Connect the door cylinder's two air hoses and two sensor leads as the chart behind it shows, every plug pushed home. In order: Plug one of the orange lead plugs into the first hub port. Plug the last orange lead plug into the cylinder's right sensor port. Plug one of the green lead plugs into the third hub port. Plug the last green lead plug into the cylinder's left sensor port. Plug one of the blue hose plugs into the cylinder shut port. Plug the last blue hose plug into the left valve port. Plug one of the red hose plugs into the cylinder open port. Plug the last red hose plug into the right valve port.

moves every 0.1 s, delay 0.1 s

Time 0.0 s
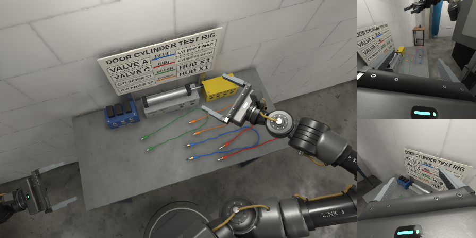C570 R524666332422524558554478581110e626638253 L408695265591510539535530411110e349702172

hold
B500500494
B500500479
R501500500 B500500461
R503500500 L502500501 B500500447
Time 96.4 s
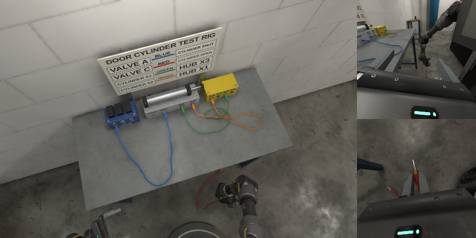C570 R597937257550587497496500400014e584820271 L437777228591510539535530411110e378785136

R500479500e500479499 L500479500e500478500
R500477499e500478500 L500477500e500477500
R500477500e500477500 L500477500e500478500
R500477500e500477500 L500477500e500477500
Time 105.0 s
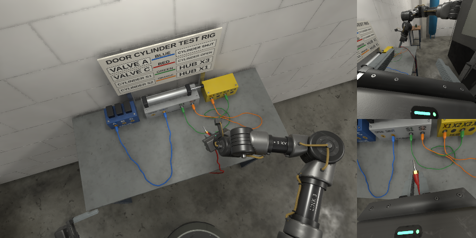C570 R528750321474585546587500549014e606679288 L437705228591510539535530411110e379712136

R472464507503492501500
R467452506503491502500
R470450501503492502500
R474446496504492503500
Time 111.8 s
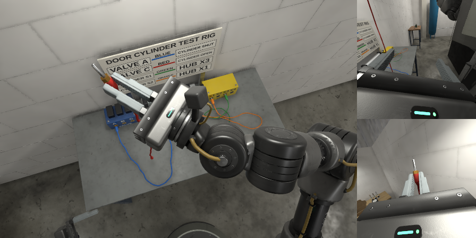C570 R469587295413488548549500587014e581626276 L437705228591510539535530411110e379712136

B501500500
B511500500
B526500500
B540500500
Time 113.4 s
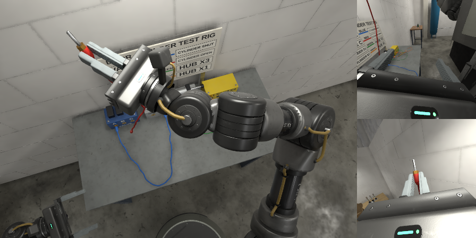C570 R454588313413488549549500587014e568627292 L423706245591510539535529411110e366712151

hold
R503498496
hold
hold
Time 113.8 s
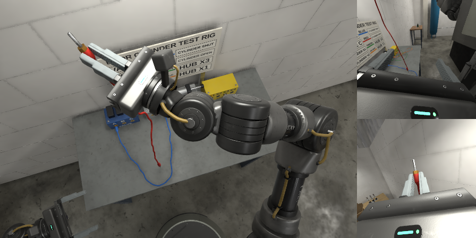C570 R457586310413487548549500587014e568627292 L425704243591510539535531411110e366712151

R504510505499501499500
R516516503499503499500
R526525504499505498500
R531534509498506497500
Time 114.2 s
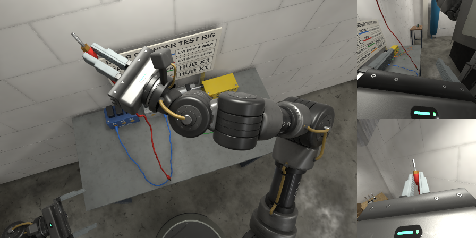C570 R459592313415489551551500586014e573629293 L424705244591510539535530411110e366712151

R533543514497506495500
R533546516496507494500
R532548515495507494500e528515500
R532548512495507494500
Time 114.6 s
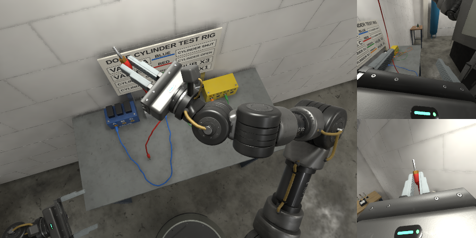C570 R473609318419497559559500581014e584637295 L425705244591510539535530411110e366712151

R531549510495507494500
R529551511495508494500
R526554513494508493500
R523555513493508493500e513513500
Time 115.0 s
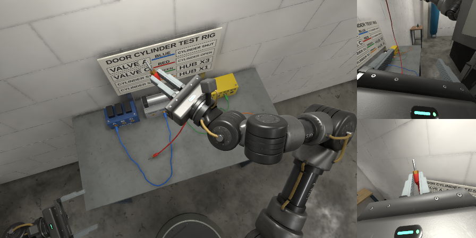C570 R485630323426507567567500574014e593644295 L425705244591510539535530411110e366712151

R521556512493508493500e510511500
R520556510492508493500e506509501
R518557509491508492500e502505501
R516558509491508492500e501497498
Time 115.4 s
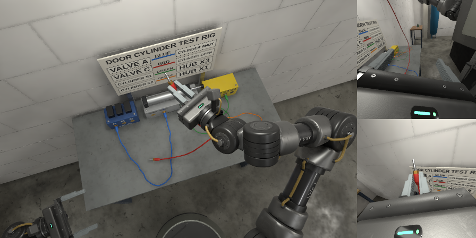C570 R494653328435521573575500566014e596648296 L425705244591510539535530411110e366712151

R514559510490508492500e498494498
R513559509490508492500e494493500
R513560508489508492500e490498504
R512558508490508493500e488503507
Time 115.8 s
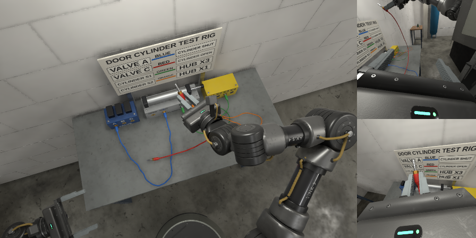C570 R500678332447538576582500557014e594647296 L425705244591510539535530411110e366712151

R510559508489508494500
R508560508489507494500
R503559507489506494500
R499559506490506494500e476514515
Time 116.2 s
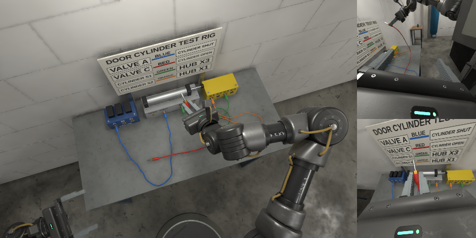C570 R504702335459553574588500548014e588652301 L425705244591510539535530411110e366712151

R493558506490506495500e471511514
R488556505490505496500
R483555504490504496500
R479554503489504495500
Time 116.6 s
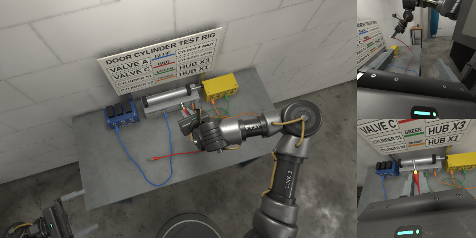C570 R500726338469566568591500541014e574658306 L425705244591510539535530411110e366712151

R475551502489504495500
R471549502489505496500
R468548501489504497500
R466546501490504497500
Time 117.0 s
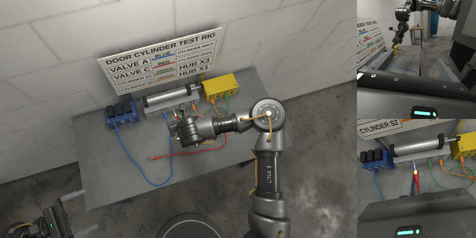C570 R489748339478578558594500535014e556667310 L425705244591510539535530411110e366712151

R466546502491503497500
R466546504493502498500
R468547505495502499500
R471546507497501500500
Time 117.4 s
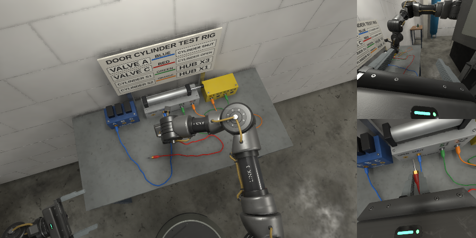C570 R475767340484585549595500531014e538679310 L425705244591510539535530411110e366712151

R476543510499500500500
R482539511e476526493
R490530511
R495521509
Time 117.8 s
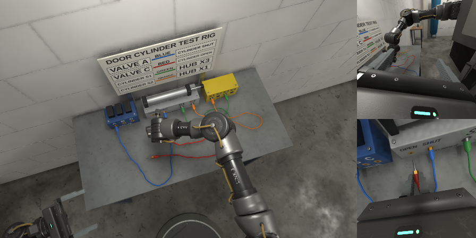C570 R466785344485587548595500530014e527691307 L425705244591510539535530411110e366712151

R499511506
hold
hold
hold
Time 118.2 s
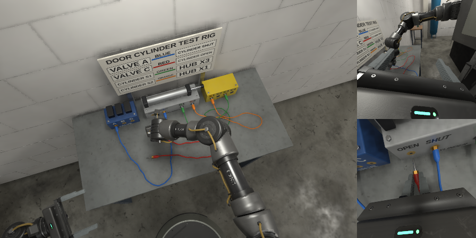C570 R466790346485586548595500530014e527693306 L425705244591510539535530411110e366712151

hold
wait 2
R499499500
hold
hold
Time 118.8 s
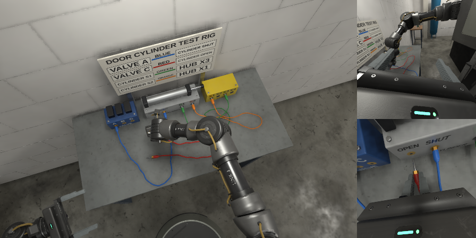C570 R465789346485586548595500530014e526693306 L425705244591510539535530411110e366712151

R500500500
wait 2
R500500501
R499501503
R498502504499501500500 L500500500
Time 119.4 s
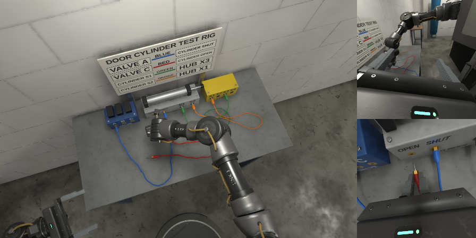C570 R465789346484586548595500531014e526693306 L425705244591510539535530411110e366712151

R498502505
R498501505
R498501505
R498501505
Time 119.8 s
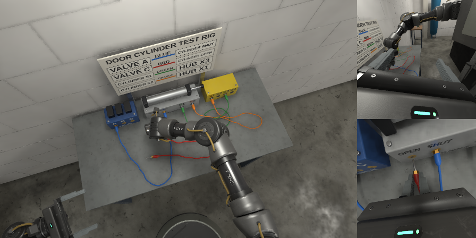C570 R464790349485587547596500530014e525694305 L425705244591510539535530411110e366712151

R498501505
R498500505
R498500505
R498500507
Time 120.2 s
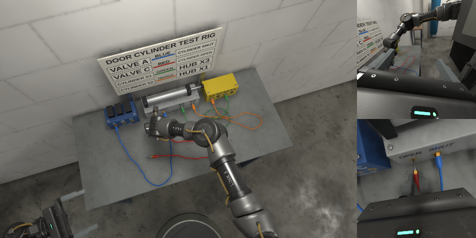C570 R463790350485587547595500530014e523695305 L425705244591510539535530411110e366712151

R498501509
R497501510
R498502508
R498501507
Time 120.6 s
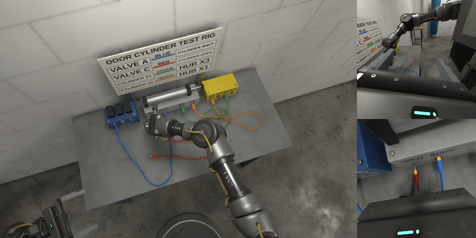C570 R463790352485587547595500530014e522695304 L425705244591510539535530411110e366712151

R498500508501500500500
R498501509
R497501510
R497501511
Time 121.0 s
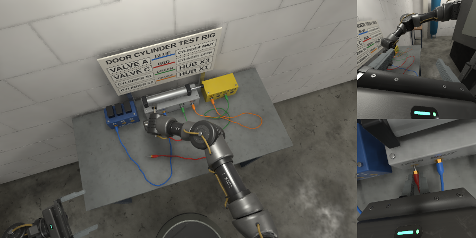C570 R462790354486587547595500530014e521696304 L425705243591510539535530411110e366712151

R497501512
R496501513
R496501515
R496501516
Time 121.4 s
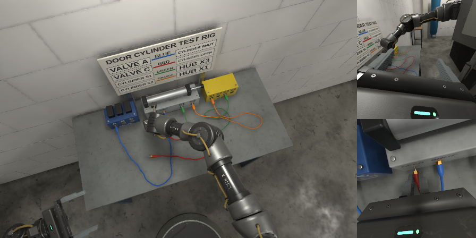C570 R462790355486588546595500530014e520697303 L425704243591510539535531411110e366712151

R495501517
R496501515
hold
hold
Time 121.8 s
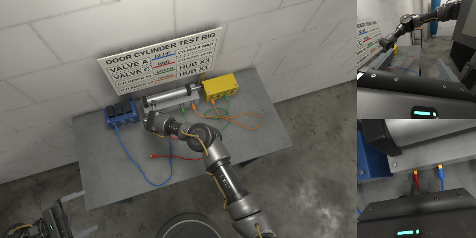C570 R461790357486588546595500530014e518697302 L425704243591510539535530411110e366712151

hold
R499502504
R501502499
R501502498
hold
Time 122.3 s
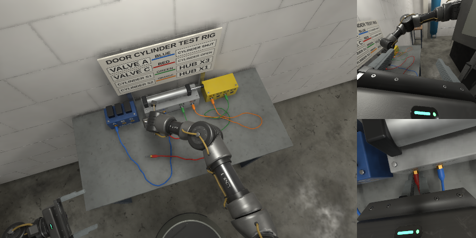C570 R461790357485587548595500530014e520696304 L424705244591510539535530411110e366712151

hold
R500502499500500500515
R500502500
hold
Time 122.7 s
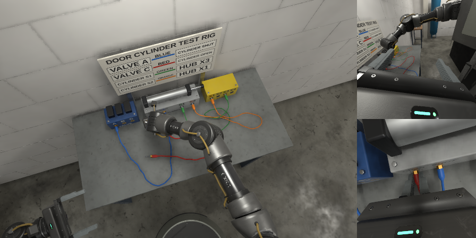C570 R461790357485587548595500530018e520697303 L425705244591510539535530411110e366712151

hold
hold
hold
hold
hold
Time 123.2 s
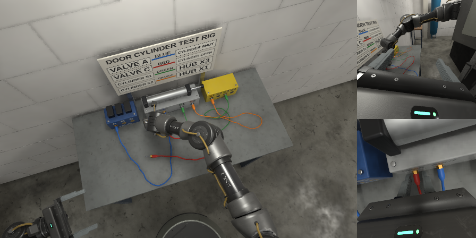C570 R461791357485587548595500530029e520697303 L425705244591510539535530411110e366712151

hold
R501489496
R503477490
R506466481
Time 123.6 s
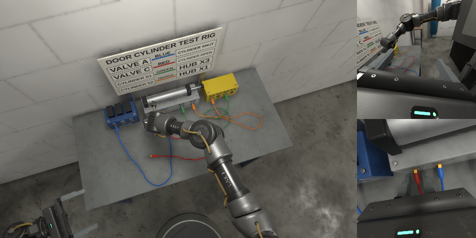C570 R462786355485586548595500530029e522693305 L424705244591510539535530411110e366712151

R509462472
R512463462e519467507 Le500500499
R514469454
R515478452
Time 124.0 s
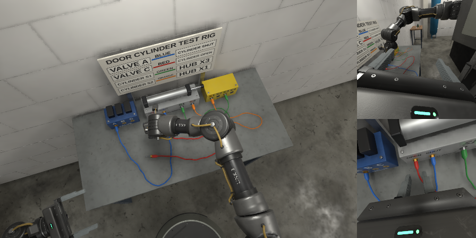C570 R466772340485586548595500530029e530681308 L425705244591510539535530411110e366712151

R514483453
R513490462
R509494472
R505498486
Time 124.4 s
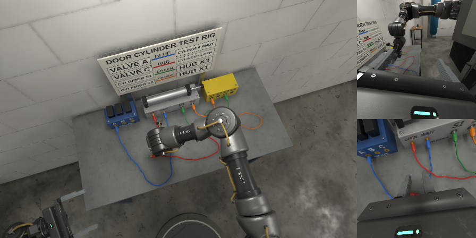C570 R472766325484586548595500530029e533677308 L425705244591510539535530411110e366712151

hold
hold
R500500500
hold
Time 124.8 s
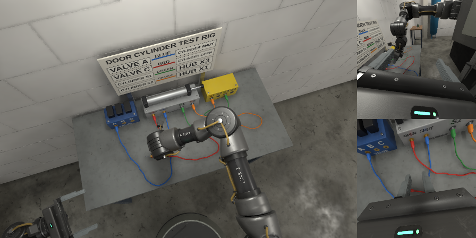C570 R472766324485587548595500530029e532677308 L425705244591510539535530411110e366712151

B505500500
B517500500
B530500500
B537500500
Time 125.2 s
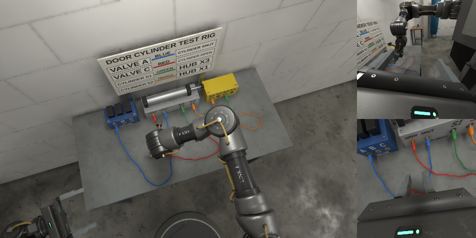C570 R469765327485586548595500530029e528677313 L422704247591510540535531411110e362712156

B534500500
B520500500
hold
hold
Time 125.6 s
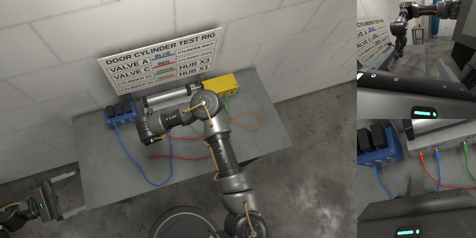C570 R460768338486587547595500530029e523676320 L412706259591510539535529411110e356712163

hold
hold
hold
hold
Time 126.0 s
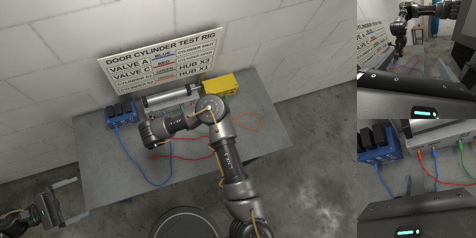C570 R464765334484586548595500530029e523677320 L417704254591510540535531412110e356712163

hold
hold
hold
hold
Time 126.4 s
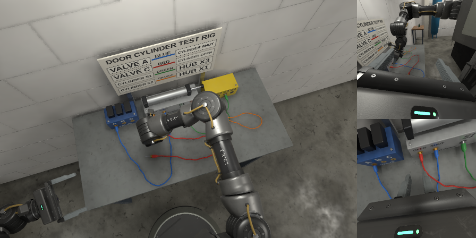C570 R462766336485587548595500530029e523677320 L415705256591510539535530411110e356712163

R502504493500493500500
R502511489500487500500
R503513486500483500500
R504510484500481500500
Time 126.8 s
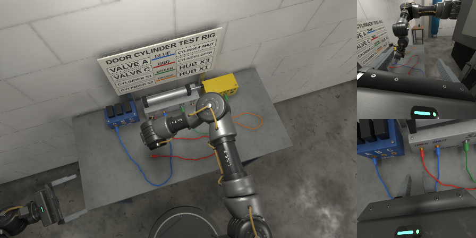C570 R463769332478586545590500544029e527679321 L415705256591510539535530411110e356712163

R505508484500481501500
R504508484500481501500
R503508487500481501500
R502509488500481500500
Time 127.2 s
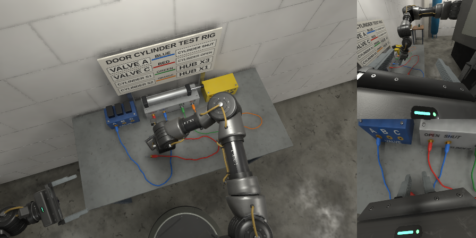C570 R465773325466586538575500567029e537682323 L415705256591510539535530411110e356712163

R502508488500481500500
R503507487500481501500e523506500
R504507486500481501500
R504507486500481501500
